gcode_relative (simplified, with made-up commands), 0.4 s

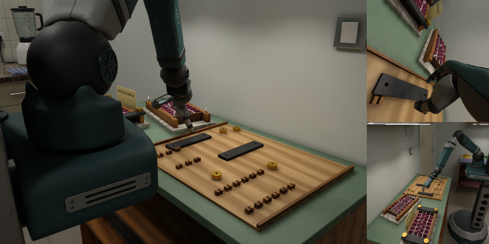R 519 369 889, 33 -16 -93, 41 91 -1, 33, tips 15 14 124, 15 80 125, 7 43 74. Base. Camera -66 -448 1254, 54 78 -33, 82 -57 -1

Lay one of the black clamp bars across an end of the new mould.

G91 G1 X-0.1 Y0.3 Z-5.6 A0.4 B0.1 C0.0 S33.2
